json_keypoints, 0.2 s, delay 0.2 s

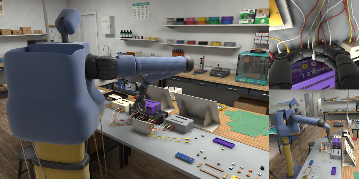R 732 -312 107, 29 18 -94, 54 78 32, 2, tips 0 -15 159, 15 6 160, -15 13 160. Base. Camera -1071 -642 890, 93 19 -30, 20 -98 -1
{"arm": {"points": [696.8, -333.5, 220.1, 725.9, -320.5, 103.9, 737.9, -303.5, 110.9], "thumb": [0.0, -14.8, 158.5], "index": [15.2, 6.3, 160.4], "middle": [-15.2, 13.1, 160.2]}, "base": [0.0, 0.0, 0.000]}

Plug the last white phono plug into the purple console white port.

{"arm": {"points": [704.6, -338.7, 220.2, 734.4, -325.0, 104.3, 745.3, -309.4, 110.7], "thumb": [0.0, -13.0, 157.3], "index": [15.2, 3.8, 158.9], "middle": [-15.2, 11.2, 159.0]}, "base": [-0.1, 0.0, -0.001]}
